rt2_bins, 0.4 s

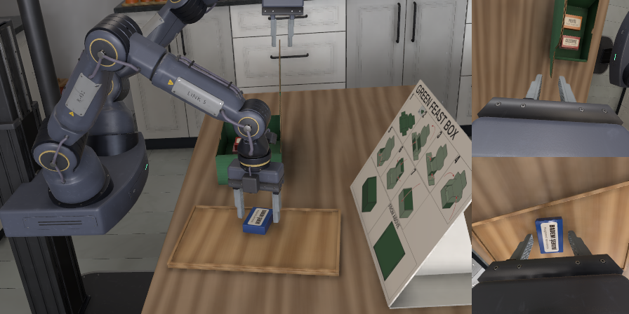R 528 -330 35, -1 0 -100, 97 -26 -1, 70. L 587 163 274, -6 -26 -96, -100 -3 7, 32. Base. Camera 615 -1375 699, -11 89 -45, 99 8 -8

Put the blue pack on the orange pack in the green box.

0 128 128 125 127 127 128 92 128 128 128 128 128 128 180 128 128 128
